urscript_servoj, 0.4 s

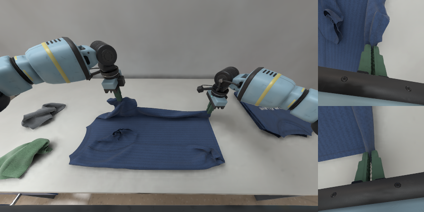R joints 110 41 -91 79 -93 84 -51, 591 -274 872, 0 1 -100, 100 1 0, 5. L joints 124 31 -97 79 97 -88 -43, 594 195 964, 1 0 -100, 100 1 1, 3. Torso joints 410. Base. Head 0 46. Camera 193 0 1317, 70 0 -72, 0 -100 0
servoj([1.9227, 0.7078, -1.5843, 1.3861, -1.6304, 1.4634, -0.8974]) # right
rq_move(243) # right
servoj([2.1677, 0.5450, -1.7006, 1.3731, 1.6942, -1.5304, -0.7473]) # left
rq_move(247) # left
set_torso([0.410])
set_base([0.000, 0.000, 0.0000])
set_head([0.0009, 0.7978])

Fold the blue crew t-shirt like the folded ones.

servoj([1.9124, 0.7301, -1.5877, 1.4278, -1.6393, 1.4532, -0.8769]) # right
rq_move(240) # right
servoj([2.1485, 0.5971, -1.7079, 1.5009, 1.6688, -1.5011, -0.6192]) # left
rq_move(254) # left
set_head([0.0009, 0.7993])
